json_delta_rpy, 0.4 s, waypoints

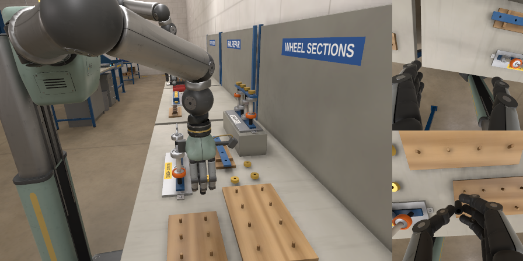R 433 -344 118, 1 -1 -100, -8 -100 1, 11, tips 0 -14 145, 23 11 145, 0 15 147, -23 10 146. L 425 330 302, 0 0 -100, 0 -100 0, 126, tips 0 76 145, 23 -74 147, 0 -74 147, -23 -74 147. Base. Camera 332 -915 488, 15 93 -35, 98 -17 -5

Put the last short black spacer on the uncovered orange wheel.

{"right": {"position": {"x": -6.6, "y": 87.9, "z": 39.3}, "rotation": {"roll": 0.3, "pitch": 0.0, "yaw": -2.3}, "grip": 0.07, "thumb": {"thumb_x": 0.0, "thumb_y": 0.5, "thumb_z": 0.1}, "index": {"index_x": 0.0, "index_y": 1.4, "index_z": 0.9}, "middle": {"middle_x": 0.0, "middle_y": -2.1, "middle_z": -1.0}, "ring": {"ring_x": 0.0, "ring_y": 2.2, "ring_z": 0.6}}, "left": {"position": {"x": 0.0, "y": -0.1, "z": 0.1}}, "base": {"forward": -0.1, "left": 0.1, "turn_left": 0.0}}
